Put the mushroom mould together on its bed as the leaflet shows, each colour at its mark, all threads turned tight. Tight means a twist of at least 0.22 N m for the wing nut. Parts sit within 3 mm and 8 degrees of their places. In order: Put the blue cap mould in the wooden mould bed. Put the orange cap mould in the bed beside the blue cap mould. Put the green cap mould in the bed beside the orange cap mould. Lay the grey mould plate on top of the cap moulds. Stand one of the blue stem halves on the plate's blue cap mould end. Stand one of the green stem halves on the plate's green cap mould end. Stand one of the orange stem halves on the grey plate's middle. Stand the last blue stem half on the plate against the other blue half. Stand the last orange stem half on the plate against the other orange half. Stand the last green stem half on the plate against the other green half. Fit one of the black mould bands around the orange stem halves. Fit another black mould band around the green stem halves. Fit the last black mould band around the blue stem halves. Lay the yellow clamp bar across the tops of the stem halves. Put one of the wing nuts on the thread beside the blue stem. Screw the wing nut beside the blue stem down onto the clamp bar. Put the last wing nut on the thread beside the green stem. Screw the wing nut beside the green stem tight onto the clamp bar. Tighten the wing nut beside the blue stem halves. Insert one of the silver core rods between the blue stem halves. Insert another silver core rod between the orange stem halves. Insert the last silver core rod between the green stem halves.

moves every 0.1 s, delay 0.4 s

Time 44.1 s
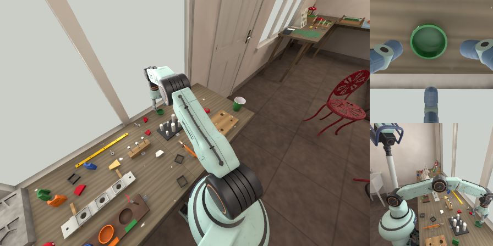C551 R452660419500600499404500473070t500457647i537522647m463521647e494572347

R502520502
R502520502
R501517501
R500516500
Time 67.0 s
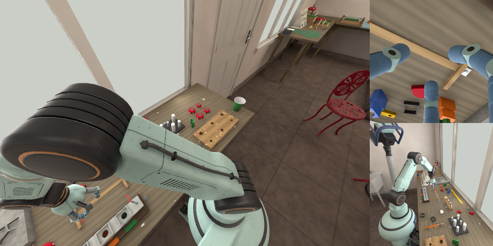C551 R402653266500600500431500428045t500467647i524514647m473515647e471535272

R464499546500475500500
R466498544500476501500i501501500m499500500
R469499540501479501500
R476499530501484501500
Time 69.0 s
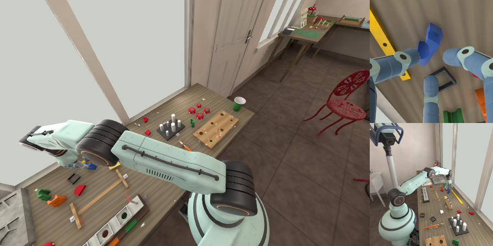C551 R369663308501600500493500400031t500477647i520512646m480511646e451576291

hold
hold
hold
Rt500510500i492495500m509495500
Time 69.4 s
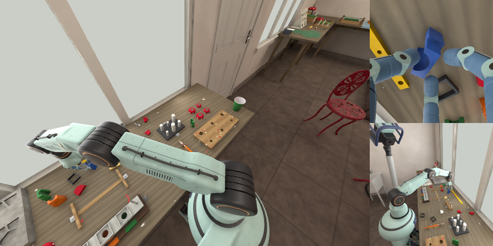C551 R369669308500600500492500400031t500477647i520512646m480511646e450578292

Rt500515499i490494500m510494500
Rt500513499m509495500
Rt500507500i495497500
Rt500505500i497498500m503498500
Rt500507499i496496499m504497499
Rt500508498i494495498m505496498
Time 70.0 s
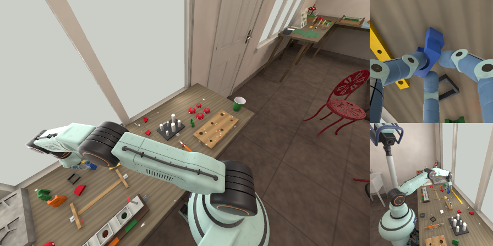C551 R369668308500600500492500400013t500488647i513508647m487507647e450578292

Rt500509496i493493497m506494497
Rt500510494i493492495m506493495
Rt500510492i494490494m506491494
hold
hold
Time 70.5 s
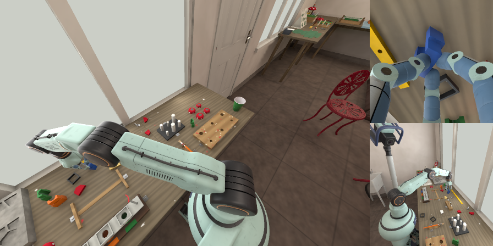C551 R369668308500600500492500400007t500491648i511508648m489508648e450578292

R500490499500501500500
R502478496500503500500
R506467487500510500500
R510459478500518499500
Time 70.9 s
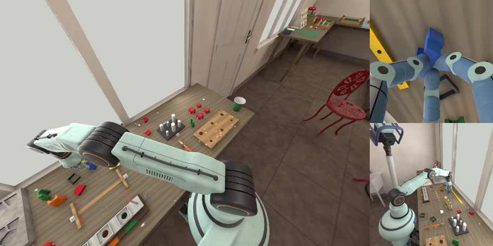C551 R369668308500600500492500400005t500490646i509506646m491506646e450578292

R513456469499525500500
R516460463499530500500
R518472459500533499500
R518485457500534499500
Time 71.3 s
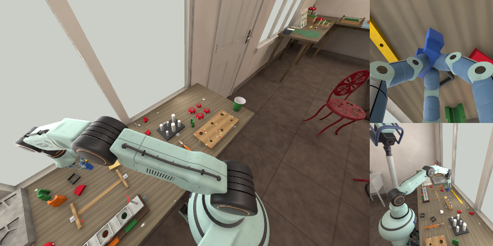C551 R371658304500600500481500402005t500490646i509506646m491506646e452571290

R518494457499534500500
R518498458499534500500
R519500457499535500500
R518500457499534500500
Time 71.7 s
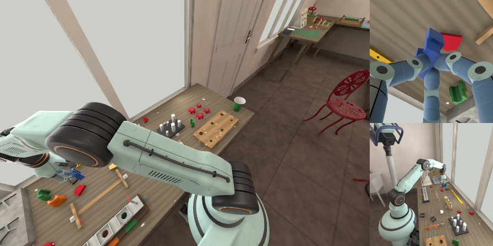C551 R378643288500600501440500420005t500490646i509506646m491506646e459553283

R518500456499535499500
R518500458499535499500
R518500458499534500500
R518500457499535500500
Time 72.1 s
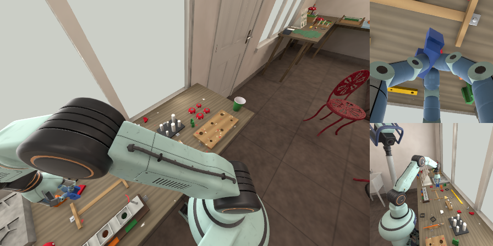C551 R386643269499600500408500460005t500490646i509506646m491506646e464544275

R518504458499534500500
R518509458499534500500
R518515460499533500500
R516519464500530499500
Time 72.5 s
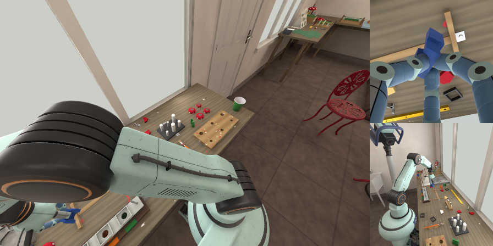C551 R394643250500600500401500511005t500490646i509506646m491506646e469538266

R511519474500521499500
R506517485499512500500
R502510494499506501500
R501503499
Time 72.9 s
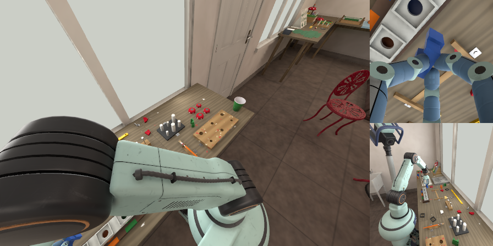C551 R402647233500600500418500557005t500490646i509506646m491506646e471537258

hold
hold
hold
R500502500499500499500
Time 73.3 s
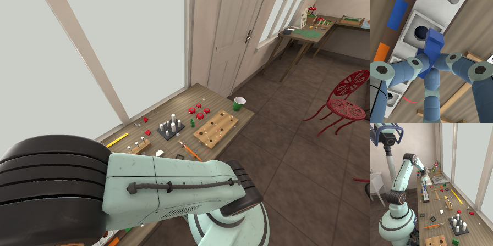C551 R405653227500600500429500570005t500490646i509506646m491506646e470539254

R500504499
R500506499499501499500
R500506499499501499500
R500506500
R500505500499500500500
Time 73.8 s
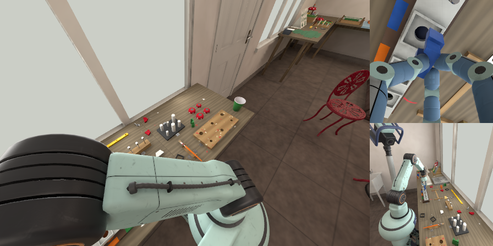C551 R405654227500600499429500570005t500490646i509506646m491506646e470539254

R500505500
R499505500
R499505500500501500500
R500503500
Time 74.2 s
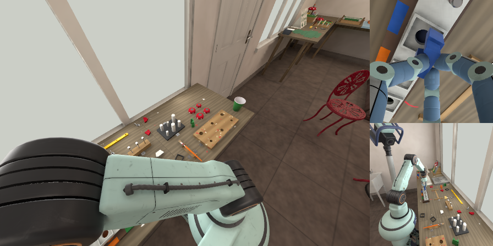C551 R405656227501600498430502571005t500490646i509506646m491506646e468541254

R500501501
hold
R500500500
Rt500501500i501500500m499500501
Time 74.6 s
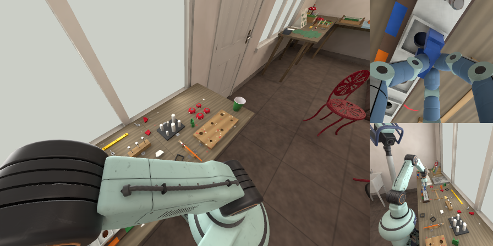C551 R405658227501600498430503571005t500490646i509506646m491506646e467542254

Ri501500500
Rt500499500i501500500m499500500
Rt500498499i502501499m498501499
Rt500495499i504502499m496502499
Rt500490499i508504500m491504500
Rt500492500i506503501m493503501
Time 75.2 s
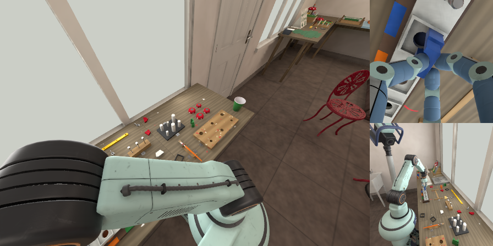C551 R405658227501600497430503572007t500489647i510507647m490507646e467542254

Rt500496500
hold
hold
R499499501
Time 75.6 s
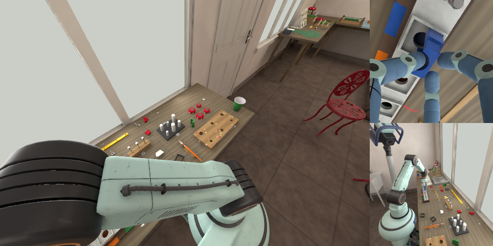C551 R405659227501600497430503572020t500481646i515509646m485509646e467542254

hold
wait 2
R501490501t500497500i503501500m497501500
R504480505
R514477518
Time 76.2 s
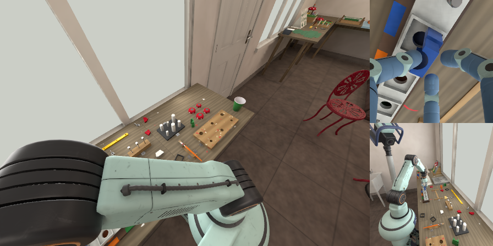C551 R405658227501600497430503572025t500479646i517510647m482510646e467542254

R523480532
R529486541500501499500
R531492544
R532495545
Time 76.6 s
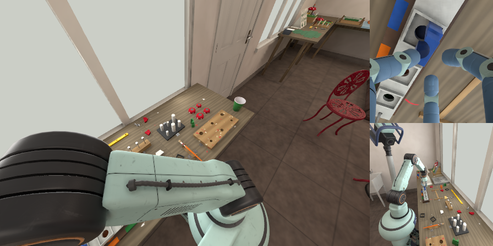C551 R406653229501600497430503572029t500477646i519511647m480511646e469539255

R533495545501501500500
R532495545
R532495545
R532497545501501499500
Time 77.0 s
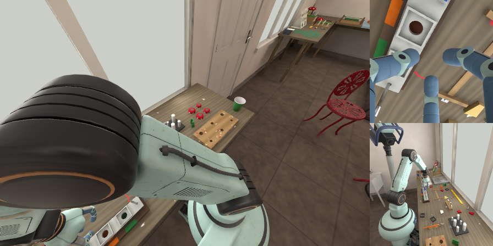C551 R418647247501600497431503572031t500476646i520511647m480511646e479528265

R533498546
R533499546
R532500545501501500500
R532501546
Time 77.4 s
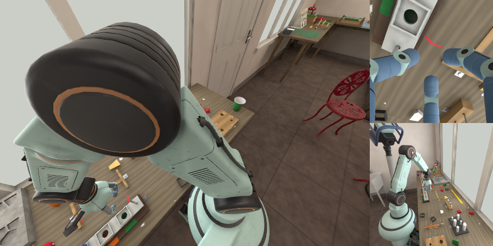C551 R432645267501600497432503573031t500476646i520511647m480511646e490521274

R532502546
R532503545501501499500
R532503546
R532503546
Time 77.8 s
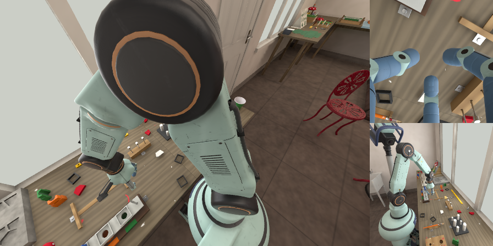C551 R447645287500600497433502574031t500476646i520511647m480511646e500516281

R532502546502501500500
R532502546
R532503546501501499500
R532503546501501499500
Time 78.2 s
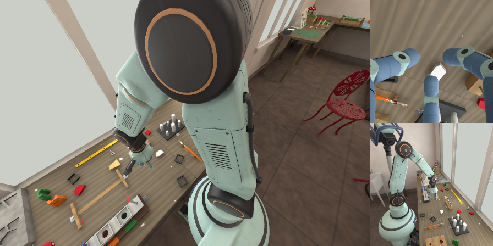C551 R461646307501600497433502575031t500476646i520511647m480511646e507514287

R532503547
R533503547501501499500
R532503546
R533503547501501499500
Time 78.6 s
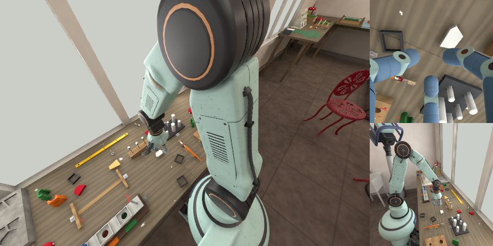C551 R474647327500600498435502576031t500476646i520511647m480511646e512514293

R532503547
R532503547501501500500
R533503547
R533503547501501499500
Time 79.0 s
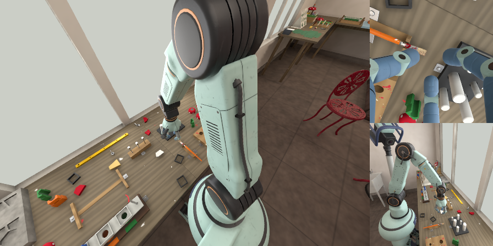C551 R488649347500600498435501576031t500476646i520511647m480511646e515516302

R532503546
R532503546502501499500
R529502542
R524502534
